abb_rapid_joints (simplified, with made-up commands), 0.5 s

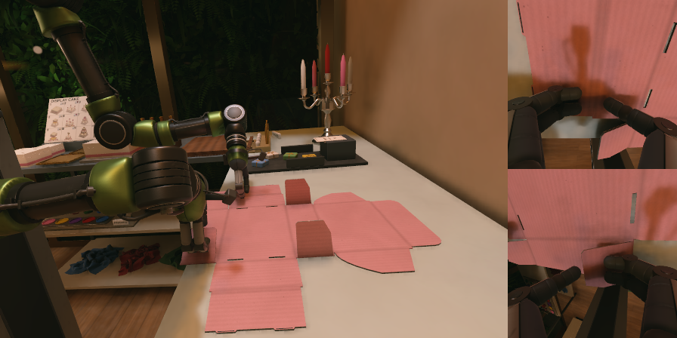R joints -3 -4 99 62 -91 96, 438 -55 35, 0 38 -92, 0 -92 -38, 29, tips 0 -23 129, 12 23 131, -12 22 130. L joints 11 6 89 46 -99 85, 503 207 4, 4 -10 -99, 0 -100 10, 27, tips 0 23 129, 12 -22 130, -12 -21 130. Torso joints 704. Base. Camera 579 -550 331, -4 95 -31, 100 2 -8
T_ROB_R: MoveAbsJ [-2.6,-3.5,99.2,62.3,-90.5,96.1], v10, fine, tool0;
T_ROB_R: g_MoveTo 28.8;
T_ROB_R: Set_thumb [0.0,-23.4,129.4];
T_ROB_R: Set_index [11.5,22.6,130.7];
T_ROB_R: Set_middle [-11.5,22.4,130.3];
T_ROB_L: MoveAbsJ [10.7,6.1,88.8,45.7,-99.3,84.7], v10, fine, tool0;
T_ROB_L: g_MoveTo 27.1;
T_ROB_L: Set_thumb [0.0,23.0,129.5];
T_ROB_L: Set_index [11.5,-21.6,130.3];
T_ROB_L: Set_middle [-11.5,-20.8,129.6];
Set_torso [703.6];
Set_base [0.0,0.0,0.0];

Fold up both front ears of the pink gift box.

T_ROB_R: MoveAbsJ [-3.8,-3.0,94.3,63.9,-87.3,92.8], v50, fine, tool0;
T_ROB_R: g_MoveTo 28.6;
T_ROB_R: Set_thumb [0.0,-23.6,129.4];
T_ROB_R: Set_index [11.5,21.6,129.7];
T_ROB_R: Set_middle [-11.5,22.2,130.2];
T_ROB_L: MoveAbsJ [10.9,6.3,87.6,46.1,-98.9,83.8], v10, fine, tool0;
T_ROB_L: g_MoveTo 33.3;
T_ROB_L: Set_thumb [0.0,23.2,129.5];
T_ROB_L: Set_index [11.5,-25.8,132.6];
T_ROB_L: Set_middle [-11.5,-28.8,134.7];
Set_base [0.0,0.1,0.0];
